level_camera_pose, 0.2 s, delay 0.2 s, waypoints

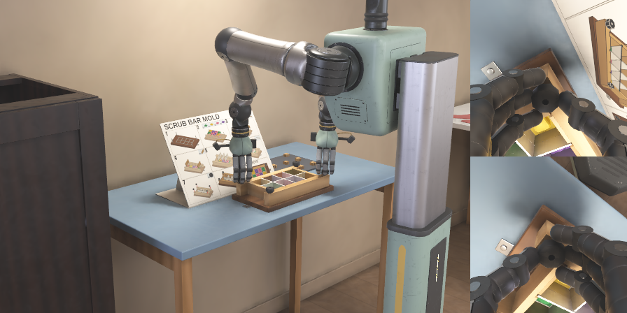R 316 717 2263, -2 100 1, -15 0 -99, 21, tips 0 -17 145, 23 11 145, 0 22 147, -23 13 145. L 16 718 2182, 1 100 -1, -15 1 99, 21, tips 0 17 144, 23 -12 145, 0 -21 147, -23 -12 145. Base. Camera 1638, 0 28 96, 100 1 0
R579679816498600501485500401021t500500500i500500500m500500500r500500500 L504679795501600499485501599021t500500500i500500500m500500500r500500500 B500500500

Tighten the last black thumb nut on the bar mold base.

R579679815499600501414500449007t500501500i500504501m500494498r500503501 L505680795501600499569500572006t500494498i500499500m500512496
